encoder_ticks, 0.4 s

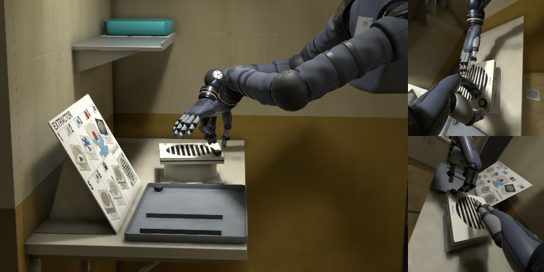R joints 23 55 -30 88 94 -55 -47, 518 -300 92, 0 17 -99, 62 77 14, 30, tips 58 102 75, 27 142 98, 4 152 103, -18 144 98, -40 123 85. L joints 63 10 -85 90 48 -56 28, 487 -134 128, -1 -1 -100, -56 83 0, 36, tips 15 -21 124, 24 -72 125, 7 -72 125, -10 -40 66, -22 -40 59. Torso joints 779. Camera 710 1782 563, -9 -97 -21, -100 9 1
2305,2669,1702,3046,3114,1419,1509,30,58,102,75,27,142,98,4,152,103,-18,144,98,-40,123,85,2770,2162,1075,3070,2592,1414,2371,36,15,-21,124,24,-72,125,7,-72,125,-10,-40,66,-22,-40,59,779

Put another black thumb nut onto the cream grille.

2305,2668,1701,3045,3114,1419,1508,96,22,-9,124,23,108,123,6,109,126,-10,40,69,-22,39,65,2770,2161,1075,3069,2592,1414,2370,36,16,-22,124,24,-72,126,7,-73,125,-10,-40,66,-22,-40,59,779
